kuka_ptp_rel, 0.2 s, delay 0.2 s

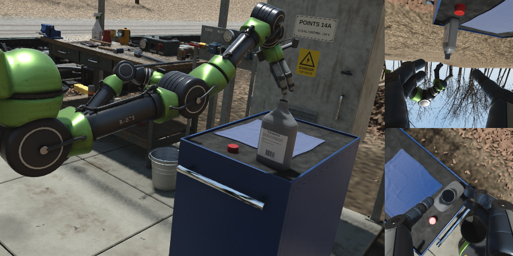R joints 9 92 38 17 -87 121, 858 -346 1181, 32 -34 -88, -70 -71 3, 52, tips 0 -35 146, 12 34 147, -12 34 147. L joints -6 48 88 33 -60 -118, 777 -28 1099, 26 -95 -18, 96 27 -2, 81, tips 0 50 146, 12 -49 147, -12 -49 147. Torso joints 398. Camera -268 -878 1428, 75 58 -32, 64 -76 10

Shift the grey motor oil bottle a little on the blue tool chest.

R: PTP_REL {A1 0.04, A2 -0.01, A3 -0.06, A4 0.04, A5 0.04, A6 -0.05}
R: GRIP(52.0)
L: GRIP(81.5)
